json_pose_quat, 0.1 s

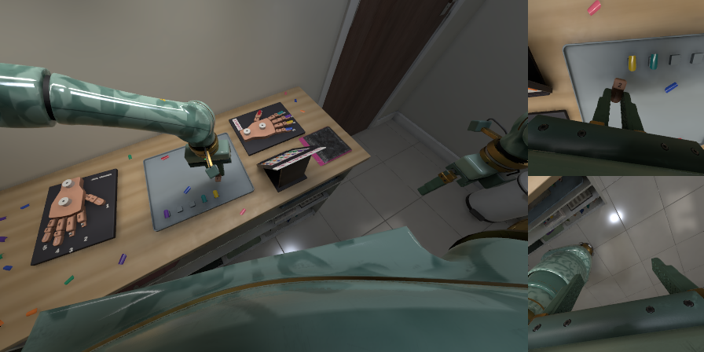R 236 -523 132, 0 0 -100, 0 -100 0, 110. L 441 70 74, 0 0 -100, 7 100 0, 17. Base. Camera 133 -14 549, 48 -10 -87, -21 -98 0
{"right": {"position": [0.236, -0.523, 0.132], "rotation": [0.001, -1.000, 0.000, 0.000], "gripper": 0.110}, "left": {"position": [0.441, 0.070, 0.074], "rotation": [0.002, 0.037, 0.999, -0.002], "gripper": 0.017}, "base": [0.000, 0.000, 0.000]}

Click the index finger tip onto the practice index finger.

{"left": {"position": [0.428, 0.134, 0.074], "rotation": [0.002, 0.248, 0.969, 0.002], "gripper": 0.000}}
